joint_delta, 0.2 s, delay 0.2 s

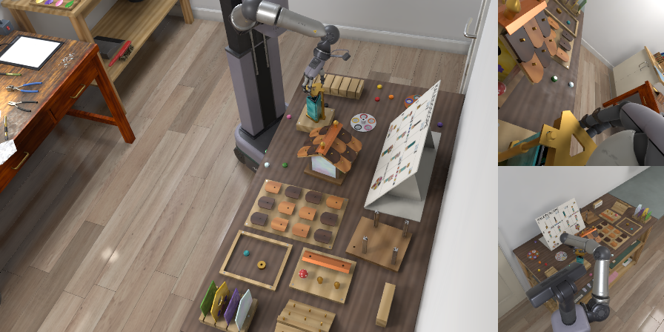R joints 138 21 35 86 -68 -92 129, 522 -201 191, -1 4 -100, -4 -100 -4, 59, tips 15 6 106, 18 79 107, 2 78 106, -8 34 56. Torso joints 737. Base. Camera 1561 -1228 1527, -54 34 -77, 66 74 -13

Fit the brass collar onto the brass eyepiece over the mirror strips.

R470505500515482523528485t500513500i500493501m500495500r500500500 B500500500
